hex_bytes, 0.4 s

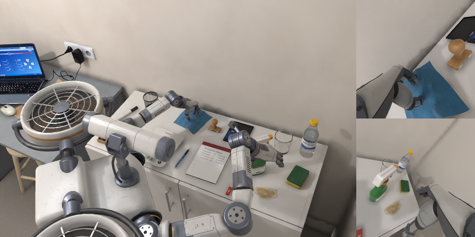R 214 1070 807, 0 100 0, 96 0 29, 96, tips 15 -12 123, 21 106 124, 4 106 125, -13 107 122, -28 104 102. L -52 1277 1308, 0 100 2, -68 1 -73, 35, tips 15 -21 125, 23 -70 125, 6 -71 125, -10 -40 66, -21 -39 60. Camera 1303, -7 70 71, 100 10 0

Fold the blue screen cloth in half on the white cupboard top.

80080080080080080000080080080080080080080080080080080080080080080080180081A800800800B538017BC7FA8008137FA8068127F8800800800800800800
